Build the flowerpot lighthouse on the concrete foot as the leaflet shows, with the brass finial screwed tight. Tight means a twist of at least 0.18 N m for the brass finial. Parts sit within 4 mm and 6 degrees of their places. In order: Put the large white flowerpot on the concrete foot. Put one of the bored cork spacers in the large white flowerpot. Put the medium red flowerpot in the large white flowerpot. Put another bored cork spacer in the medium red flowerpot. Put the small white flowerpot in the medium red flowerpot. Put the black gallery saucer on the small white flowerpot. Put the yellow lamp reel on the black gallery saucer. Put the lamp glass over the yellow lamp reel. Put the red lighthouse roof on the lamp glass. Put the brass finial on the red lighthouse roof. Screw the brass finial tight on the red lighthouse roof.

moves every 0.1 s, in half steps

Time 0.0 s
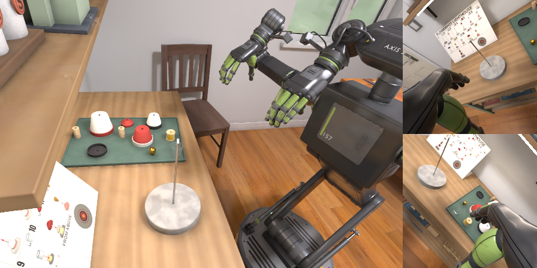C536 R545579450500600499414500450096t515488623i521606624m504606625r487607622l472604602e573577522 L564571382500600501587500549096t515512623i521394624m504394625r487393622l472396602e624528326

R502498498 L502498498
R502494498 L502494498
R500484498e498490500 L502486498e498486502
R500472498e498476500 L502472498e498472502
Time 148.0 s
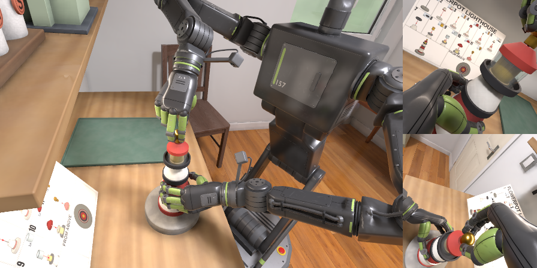C536 R498578359500600500471500404017t515529624i524560625m505563626r491540561l479539555e479519455 L496620358440538570576500565063t515492624i521415625m504411625r487405622l473408608e606574307

R502496501500588500500 Lt500492500m500503500r500501500
R502496501498600499500t502521493m500488495r499500497l500501498 Lt501479498i500510499m500507499r500502500
R502494501497604501500t502524491i498488495m500487494l500501498 Lt502467495i500516499m500510499r500504500
R502494501499604502500t503527489i497486494m500485493r500501498 Lt502468494r500504500l500502500
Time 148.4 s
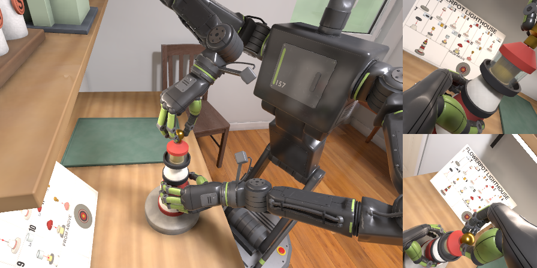C536 R497578358500600500414500449017t515530624i524559625m506563626r490540558l479540552e484515441 L496620358440538570576500565060t516490624i521416625m504412625r487406622l472415609e606574307

R502494501500604500500t503529488i497485494l500501499e548474407 Lt502467494i499518498m500511499r500504500
R502494501500604500500i497486495m500484493r500501499 Lr500505500
R501494503499604502500r499501499l500501499 Ll501503500
R503494503499604502500r499501499l500501499e544510426 Lt501468493
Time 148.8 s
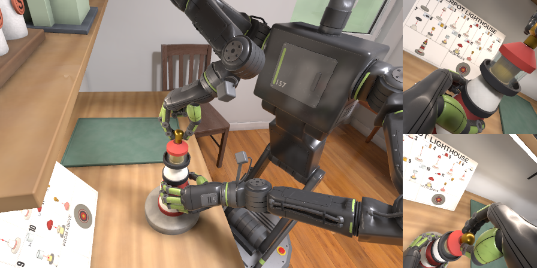C536 R497578358499600500403499525017t515530624i524560625m507564626r490541557l478541551e493512423 L496620358440537570576500565060t516490625i521417625m504413625r487407621l472417609e606574307

R503494503498604499500e545508435
R503494505498604499500e549500443
R503494503498604499500t504528489i497485494m499483492r500501500
R503494503498604499500
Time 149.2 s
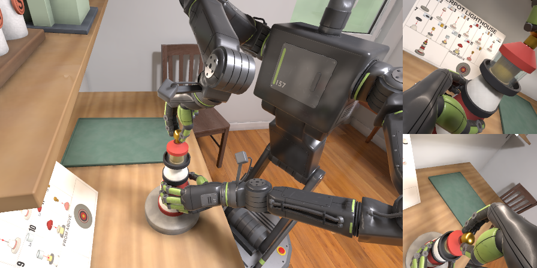C536 R497578358499600500441499581017t515530624i525560626m507564626r490542556l478542551e503514410 L496620358440537570576500565060t516490624i521416625m504413625r487407621l473417609e606574307

R503496505498602499500e522528465
R504496506498602499500e529510470
R504494506497604501500e520508477 Lt499467494r501505500l501503500
R505496504497604501500
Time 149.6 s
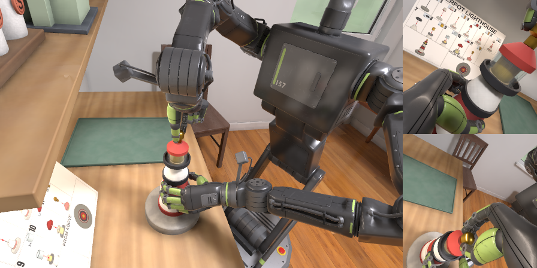C536 R497578359499600501525499597017t516530624i525560625m508563626r490543556l478542551e507517405 L496620358440537570576500565060t516490625i521417625m504413625r487407621l473417609e606574307

R505498504496604499500
R503498505496602499500e449530533
R505498504497604501500t503528489
R505500504497604501500t502520493i497490496m498488494r500501499
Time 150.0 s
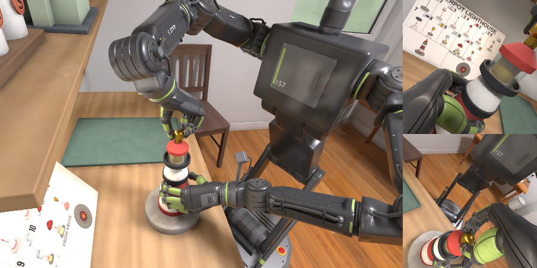C536 R497578359500600501586500551017t516530624i525559625m507563625r490543556l478542551e498522411 L496620358440538570576500565060t516490625i521417625m504413625r487408621l473417609e606574307

R503500503497604501500m498488495e442496579
R503500503498604499500
R502500501498604499500i497491497
R502500501497602501500t502523492i497490496
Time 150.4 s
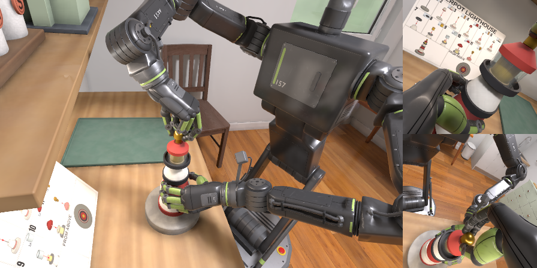C536 R498578359500600501597500476017t516529624i524560625m506563625r490543556l478542551e487518430 L496620358440538570576500565060t516490625i521417625m504413625r487408621l473417609e606574307

R502500501497602501500t502525491i497489496m500488495e490452585
R502500501497604501500t502523492e498452580
R500500500497600501500t502526490i498488495m500487494e505458567
R500498500496584501500t503529488i498486495m499485493
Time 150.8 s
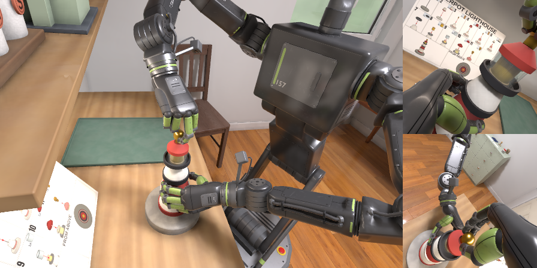C536 R498578359501600500554500416017t515529624i524559625m506563625r490543556l478542551e486508447 L496620358440538570576500565060t516490625i521417625m504413625r487408621l473418609e606574307

R501498503497564501500
R499498502499538502500
R499496502499514502500
R499496502t502524491i496489496m501486494e498502499
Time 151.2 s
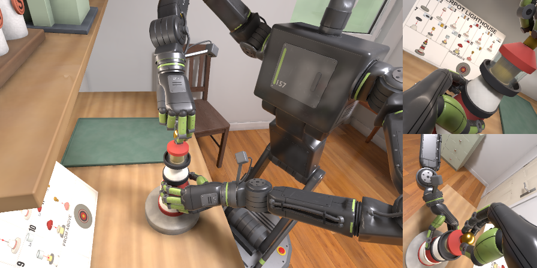C536 R498578359500600500533500406016t516530624i525559625m505563625r490543556l478542551e491499449 L496620358440537570576500565060t516490625i521417625m504413625r487408621l473418609e606574307

Rt502520494i497491497m501489496e496506501 Lt498467493l500502501
Rt502521493i497490496m500488495
Rt502522492m499487494
R499498502t501515495i498493497m500491496
